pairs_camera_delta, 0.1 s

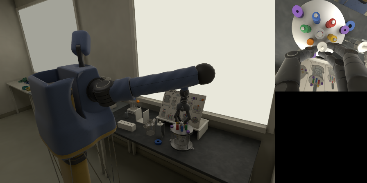R 379 259 1509, 0 96 29, -91 -12 40, 11, tips 0 -20 175, 15 25 178, -15 1 176. Base. Camera 954, -6 -94 -33

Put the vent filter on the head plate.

position x=+0 y=+0 z=+0 grip=-11 thumb thumb_x=+0 thumb_y=+10 thumb_z=-4 index index_x=+0 index_y=-20 index_z=-8 middle middle_x=+0 middle_y=+1 middle_z=+1 | base forward=+0 left=+0 turn_left=+0.0
